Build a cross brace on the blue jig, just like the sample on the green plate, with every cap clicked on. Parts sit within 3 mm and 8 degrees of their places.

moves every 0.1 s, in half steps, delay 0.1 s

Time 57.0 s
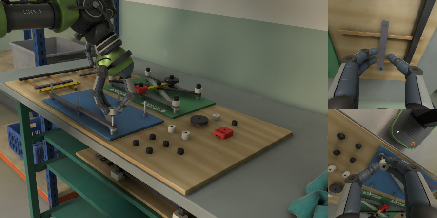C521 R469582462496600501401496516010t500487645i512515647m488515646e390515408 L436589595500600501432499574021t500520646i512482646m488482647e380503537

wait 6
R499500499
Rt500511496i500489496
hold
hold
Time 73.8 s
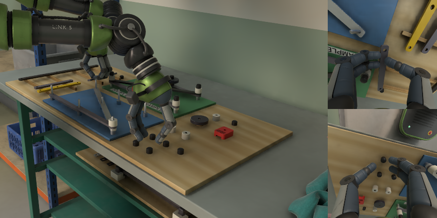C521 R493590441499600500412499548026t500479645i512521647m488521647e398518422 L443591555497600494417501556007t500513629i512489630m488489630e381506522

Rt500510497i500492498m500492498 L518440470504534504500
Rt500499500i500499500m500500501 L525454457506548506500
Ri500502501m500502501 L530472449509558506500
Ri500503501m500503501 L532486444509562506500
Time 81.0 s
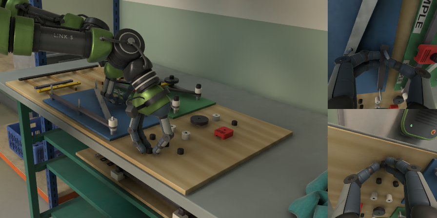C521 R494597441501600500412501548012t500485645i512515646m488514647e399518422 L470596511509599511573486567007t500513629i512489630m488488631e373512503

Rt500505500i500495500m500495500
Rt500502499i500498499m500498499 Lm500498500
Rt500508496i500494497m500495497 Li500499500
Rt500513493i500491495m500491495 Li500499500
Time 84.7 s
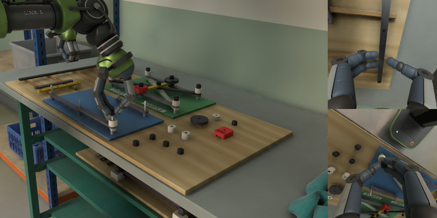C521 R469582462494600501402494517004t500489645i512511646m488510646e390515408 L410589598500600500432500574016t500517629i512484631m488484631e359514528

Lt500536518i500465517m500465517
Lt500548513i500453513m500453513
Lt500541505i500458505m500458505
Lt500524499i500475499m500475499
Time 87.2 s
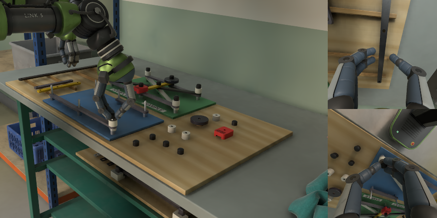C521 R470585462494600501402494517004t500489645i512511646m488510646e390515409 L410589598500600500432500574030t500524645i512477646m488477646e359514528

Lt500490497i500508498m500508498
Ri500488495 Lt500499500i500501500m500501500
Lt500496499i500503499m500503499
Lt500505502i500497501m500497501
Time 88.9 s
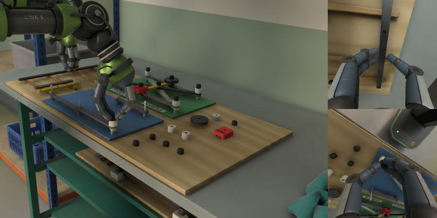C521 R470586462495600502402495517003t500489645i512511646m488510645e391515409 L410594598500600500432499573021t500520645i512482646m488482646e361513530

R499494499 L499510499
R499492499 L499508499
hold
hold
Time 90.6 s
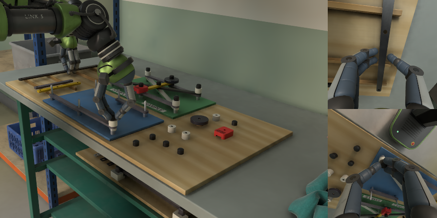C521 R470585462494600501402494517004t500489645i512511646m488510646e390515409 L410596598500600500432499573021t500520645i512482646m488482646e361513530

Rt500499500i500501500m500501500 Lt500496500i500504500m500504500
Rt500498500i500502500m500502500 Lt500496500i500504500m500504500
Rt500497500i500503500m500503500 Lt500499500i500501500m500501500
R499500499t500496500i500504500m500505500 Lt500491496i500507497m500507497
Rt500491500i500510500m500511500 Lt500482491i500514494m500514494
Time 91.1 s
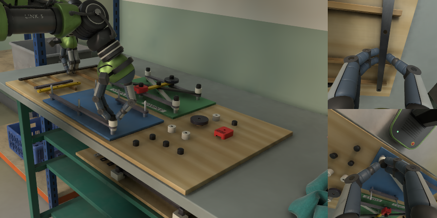C521 R470585462495600501402494517009t500486645i512514646m488512646e390515409 L410596598500600500432499573014t500516646i512485647m488485647e361513530

Ri500508500m500510500 Lt500478488i500518492m500518492
Ri500505500m500506500
Lt500480490i500518492m500518492
Lm500519492
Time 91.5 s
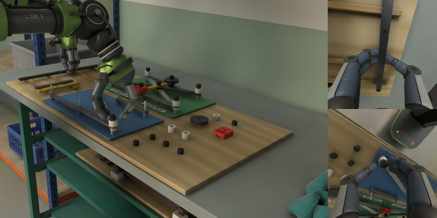C521 R470585462494600501402494517026t500479645i512522646m488522646e390515409 L410596598499600500432499573010t500513644i512486646m488486646e361513530

Lt500481491
R499494499 L499494499
R501482499 L499482499
R510468501 L500468494497496497500
R534462508499502499500 L504452482490488490500
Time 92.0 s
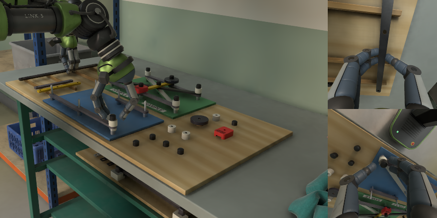C521 R470584462494600501402494517027t500478645i512522646m488522647e390515409 L410595598500600500432499573010t500513644i512486646m488486646e361513530

R564464515499502496500 L509446465484476485500
R597474524499504496500 L518450442483462480500
R619488530499506496500 L527460423483450478500
R629502534497506494500 L530472409484442476500
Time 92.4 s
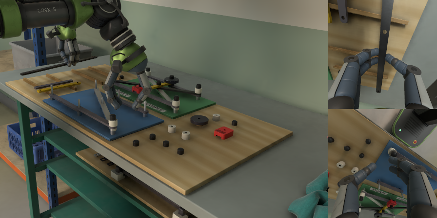C521 R480578464496600501402496519027t500478645i512522646m488522647e396517415 L412587592508599494423510563010t500513644i512486646m488486646e358514527

R626518531498506493500 L531480405486438478500
R602536524 L531488402488438478500
R572550517500504494500 L531494399491438477500
R538550509 L531496396494436477500
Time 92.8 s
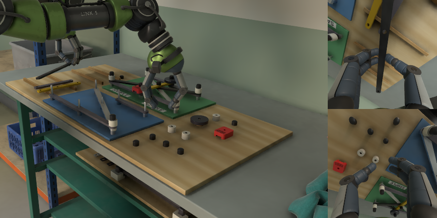C521 R501580470498600500402498522027t500477645i512522646m488522647e413519428 L418583578524597492409525534010t500513644i512486646m488486646e353517521

R514542503500502497500 L533498395497434483500
R500524500 L535498395497432489500
R499510499 L537500393498432493500
L538500392499432496500
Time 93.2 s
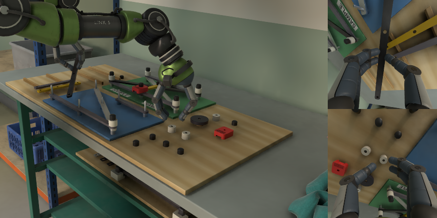C521 R508589471500600500403500523027t500477645i512522646m488522647e418519431 L425582558537593505408537491010t500513644i512486646m488486646e346518513

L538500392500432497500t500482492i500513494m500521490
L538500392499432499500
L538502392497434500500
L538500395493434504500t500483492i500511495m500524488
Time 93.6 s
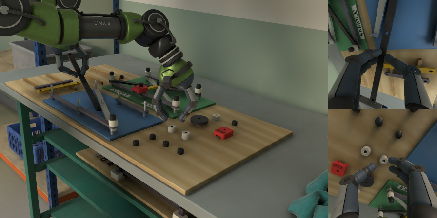C521 R508590472500600500403500523027t500477645i512522646m488522647e418519431 L432582541535592519418539458007t500512643i512491644m488485647e345518510

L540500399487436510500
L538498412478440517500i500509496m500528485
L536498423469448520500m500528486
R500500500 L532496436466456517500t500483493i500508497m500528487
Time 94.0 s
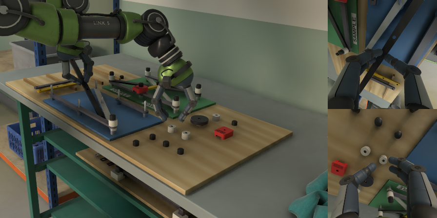C521 R508589472500600500403500523027t500477645i512522646m488522647e418519431 L438583521518595525442531425010t500512643i512492644m488478649e353517510

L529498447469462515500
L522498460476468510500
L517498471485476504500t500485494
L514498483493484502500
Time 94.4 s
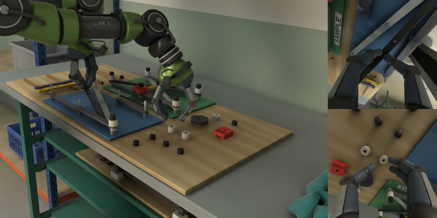C521 R508590472500600500403500523027t500477645i512522646m488522647e418519431 L442582512504599510457511410012t500511643i512492645m488474649e363515511

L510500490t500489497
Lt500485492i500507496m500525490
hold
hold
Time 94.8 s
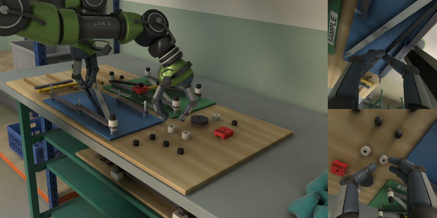C521 R508590472500600500403500523027t500477645i512522646m488522647e418519431 L443582509500600505463505407003t500508642i512498642m488479648e365515511

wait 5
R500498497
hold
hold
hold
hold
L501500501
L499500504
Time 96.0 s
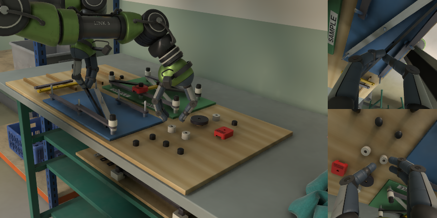C521 R508589472500600500403500523027t500477645i512522646m488522647e418519431 L443582509501600505463505407003t500508642i512498641m488479648e364515511

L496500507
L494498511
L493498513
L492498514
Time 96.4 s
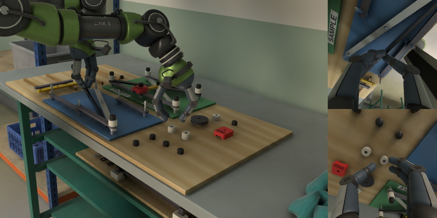C521 R508590471500600500403500523027t500477645i512522646m488522647e418519431 L443582510501600505463505407003t500509642i512499641m488479648e364515511

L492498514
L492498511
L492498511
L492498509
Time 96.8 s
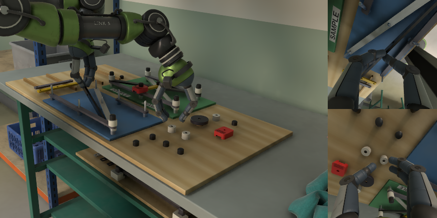C521 R508590471500600500403500523027t500477645i512522646m488522647e418519431 L441582512501600505464505407003t500509642i512499641m488480648e363515512

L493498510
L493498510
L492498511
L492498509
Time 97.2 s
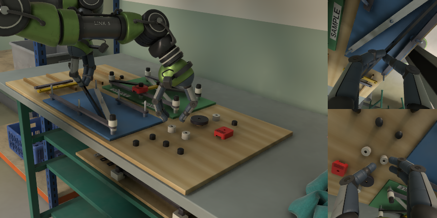C521 R508590471500600500403500523027t500477645i512522646m488522647e418519431 L440582514501600505464505407003t500509642i512499641m488480648e362515512

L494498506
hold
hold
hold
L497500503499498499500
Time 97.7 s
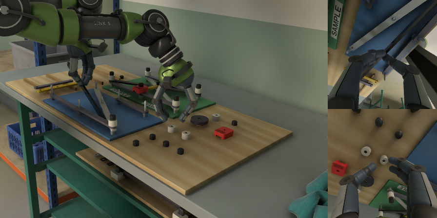C521 R508590471500600500403500523027t500477645i512522646m488522647e418519431 L440582515501600505464505407002t500509642i512499641m488480648e361516512

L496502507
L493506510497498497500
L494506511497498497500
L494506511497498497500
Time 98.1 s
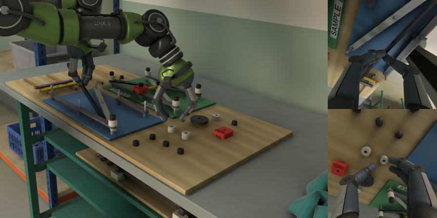C521 R508590471500600500403500523027t500477645i512522646m488522647e418519431 L439583516502600503464504407002t500509642i512499641m488480648e361516513

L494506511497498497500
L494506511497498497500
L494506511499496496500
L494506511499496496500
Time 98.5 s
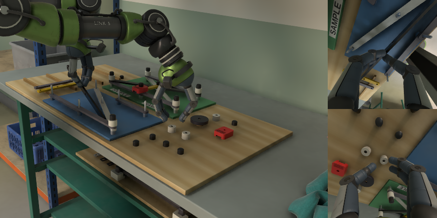C521 R508590471500600500403500523027t500477645i512522646m488522647e418519431 L439584518504600501463502407002t500509642i512499641m488480648e360516513

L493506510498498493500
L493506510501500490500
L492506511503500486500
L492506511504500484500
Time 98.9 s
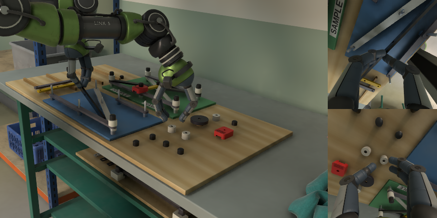C521 R508590471500600500403500523027t500477645i512522646m488522647e418519431 L438585520508600500463503407002t500509642i512499641m488480648e358516513

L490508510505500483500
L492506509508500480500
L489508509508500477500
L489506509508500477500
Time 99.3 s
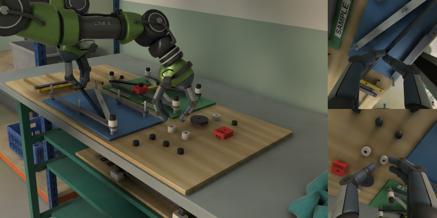C521 R508590471500600500403500523027t500477645i512522646m488522647e418519431 L437587522519598503463511408002t500509642i512499641m488480648e352518512

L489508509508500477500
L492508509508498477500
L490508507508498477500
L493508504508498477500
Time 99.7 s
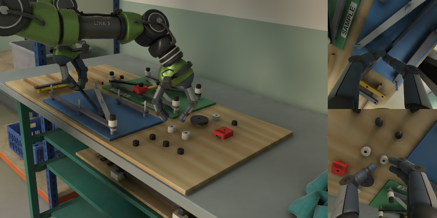C521 R508590471500600500403500523027t500477645i512522646m488522647e418519431 L435588523533594508464520409002t500509642i512499641m488480648e343519510

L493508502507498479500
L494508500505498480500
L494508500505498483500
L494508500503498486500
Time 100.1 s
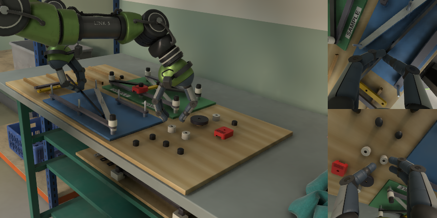C521 R508589471500600500403500523027t500477645i512522646m488522647e418519431 L434590524544589511466528410002t500509642i512499641m488480648e336519507

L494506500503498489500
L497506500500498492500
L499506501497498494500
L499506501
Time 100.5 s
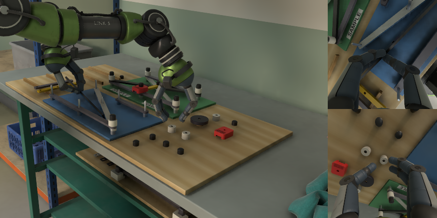C521 R508589471500600500403500523027t500477645i512522646m488522647e419519431 L434591524550586512468531411002t500509642i512499641m488480648e332519506

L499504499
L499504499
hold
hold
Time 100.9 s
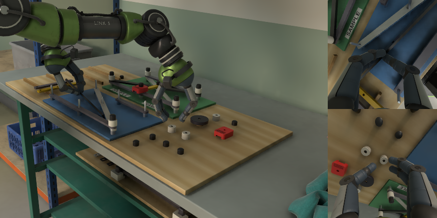C521 R508589472500600500403500523027t500477645i512522646m488522647e419519431 L434592524550586511468530410002t500509642i512499641m488480648e332519506

L500502500i500504498
L500504500t500489495i500500499m500520492
Lt500501500i500490503m500510496
Lt500513503i500481505m500499498
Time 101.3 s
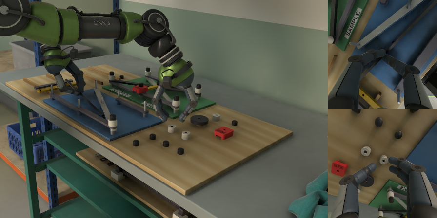C521 R508589471500600500403500523027t500477645i512522646m488522647e418519431 L434593524550586511468530410002t500508642i512498641m488480648e332519506

Lt500516504i500480505m500497499
Lt500516504
Li500494501m500496500
L496498499t500502500m500498500
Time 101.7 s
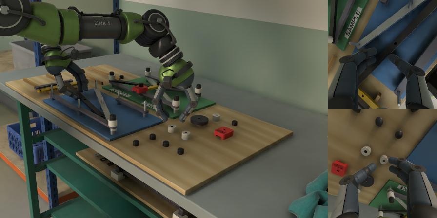C521 R508590472500600500403500523027t500477645i512522646m488522647e419519431 L434593524550586511469530410030t500525646i512478646m488478647e333519506

L491490497
L489482497t500498499
L489476497
L489476497t500499500
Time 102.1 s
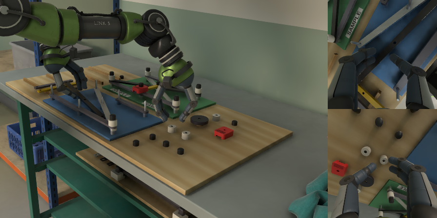C521 R508589471500600500403500523027t500477645i512522646m488522647e418519431 L433591524550586511469530410031t500525645i512478646m488477647e331519506

L489476497
L491474497500500503500
L496474499499498516500
L503474500496496530500
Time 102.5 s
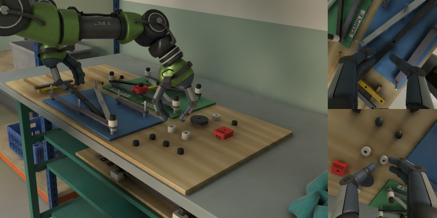C521 R508590471500600500403500523027t500477645i512522646m488522647e418519431 L432587524550586511469530410030t500524645i512478646m488477647e329519505

L508476500495494542500
L511476500495494545500
L511476500495494545500
L510478501495494542500
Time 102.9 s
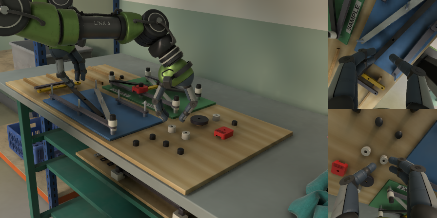C521 R508590472500600500403500523027t500477645i512522646m488522647e419519431 L433583524526596510466519408030t500524645i512478646m488477647e340519509

L506484500496496530500
hold
L497496500500500506500
hold
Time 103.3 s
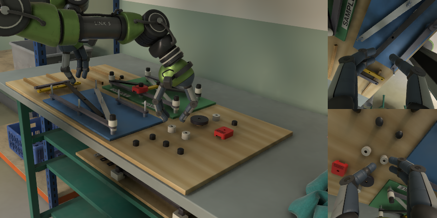C521 R508590471500600500403500523027t500477645i512522646m488522647e418519431 L434580524510599508465511407030t500524645i512478646m488477647e351518512

hold
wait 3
L499500499
hold
L499502499
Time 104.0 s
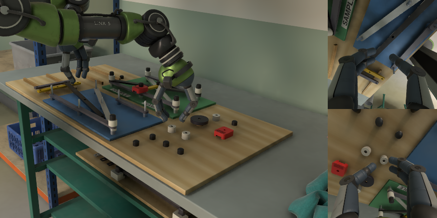C521 R508590471500600500403500523027t500477645i512522646m488522647e418519431 L434580524509599509465511407030t500524645i512478646m488477647e352518512

hold
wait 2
Li500499500
Lt500507502i500492502m500493502
Lt500523505i500476505m500477505
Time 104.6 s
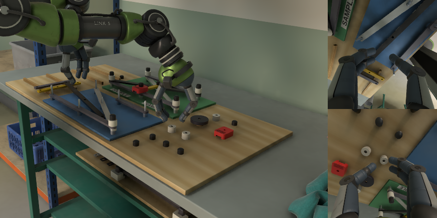C521 R508590471500600500403500523027t500477645i512522646m488522647e418519431 L434581524509599509465511407031t500524645i512477647m488477647e352518512

Lt500540503i500465503m500465503
Lt500540499i500458498m500458498
Lt500527496m500470495
Lt500515496i500483496
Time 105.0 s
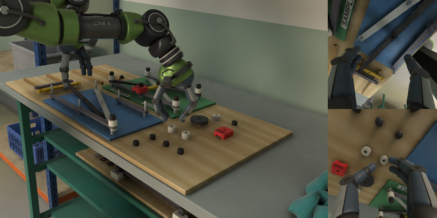C521 R508590471500600500403500523027t500477645i512522646m488522647e418519431 L434581524509599509465511407112t500565649i512437650m488436650e352518512

hold
hold
L497496500500504494500t500496499i500503499m500504500
L497494500501510490500t500488499i500511499m500512500
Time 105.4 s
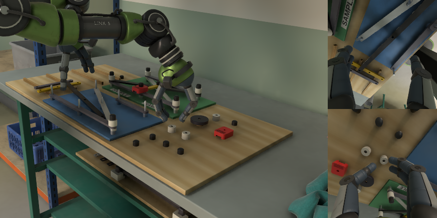C521 R508590471500600500403500523027t500477645i512522646m488522647e418519431 L434581524509599508465511407126t500575646i512427647m488427647e352518512

L496496499504518482500i500511500m500512500
L496498499507526476500t500489500i500511500m500511500
L494498497509536470500t500488500i500511500m500511500
L496500499511546469500t500488500i500511500m500511500
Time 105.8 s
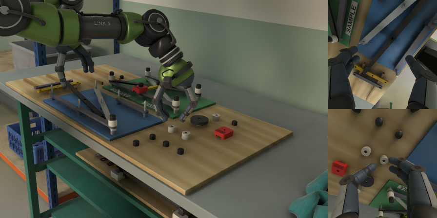C521 R508590471500600500403500523027t500477645i512522646m488522647e418519431 L434580524522597509455518413103t500561646i512440647m488441647e347518511

L496500499514554474500t500489500i500511500m500511500
L499500499518560481500t500488497i500511498m500511497
L499500499521562487500t500488493i500511494m500511493
L499500499521562490500t500487487i500512488m500513487
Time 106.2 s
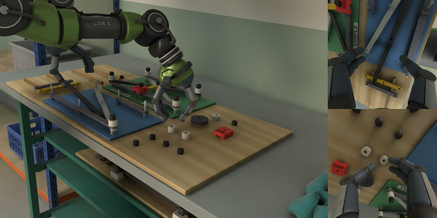C521 R508589471500600500403500523027t500477645i512522646m488522647e418519431 L434580524539592507432534435074t500546644i512455646m488456645e341519509

L499500499523562494500t500488487i500513486m500512487
L500498497524562498500t500489491i500511490m500511491
L500498497524562504500t500489496i500511495m500510496
L500498497523562505500t500491498i500510498m500509498
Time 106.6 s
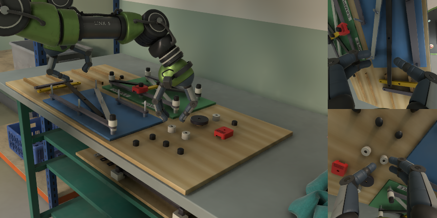C521 R508590471500600500403500523027t500477645i512522646m488522647e418519431 L434580523544590503415543471043t500530631i512470631m488471632e340519508

L501500499524562507500i500506499m500506499
L501500499526562505500t500494500i500505500m500505500
L501498499524562507500t500498499i500501499m500501499
L500498497524562507500t500494497i500504498m500504498
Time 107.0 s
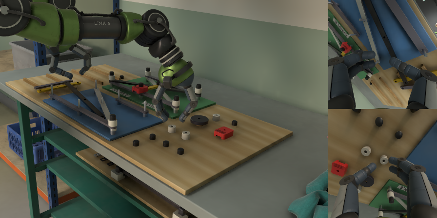C521 R508590471500600500403500523027t500477645i512522646m488522647e418519431 L435580523541591500410541513026t500522630i512479631m488479631e342519508

L501498499523562511500t500498500i500501500m500501500
L501498499521562515500t500496499i500503500m500503500
L501498499520560520500t500501501i500501501m500500501
L501498499519560521500t500502501
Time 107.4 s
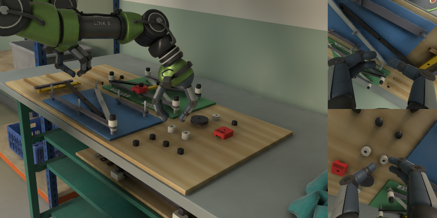C521 R508589471500600500403500523027t500477645i512522646m488522647e418519431 L435580523534594497420530552020t500518628i512481630m488481630e344519508

L503498497516560521500m500500501
L501498499513562521500t500501501
L501498499512562522500
L503498500510562521500
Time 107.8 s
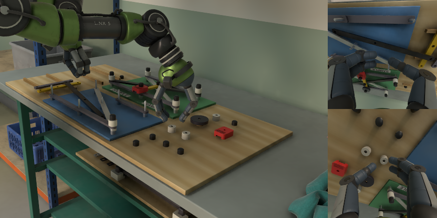C521 R508590471500600500403500523027t500477645i512522646m488522647e418519431 L435580523521598496440516578022t500520629i512481630m488481631e348518508

L501500499509562520500
L501500499507564518500
L503498497507564515500
L501498499504566513500
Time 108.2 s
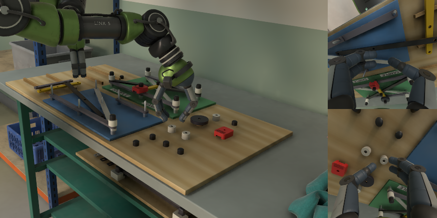C521 R508590471500600500403500523027t500477645i512522646m488522647e418519431 L436580523505600497479504598022t500520630i512481630m488481631e351518508

L500498497504566510500
L499500499504566507500
L500500497503566503500
L500500497501566501500
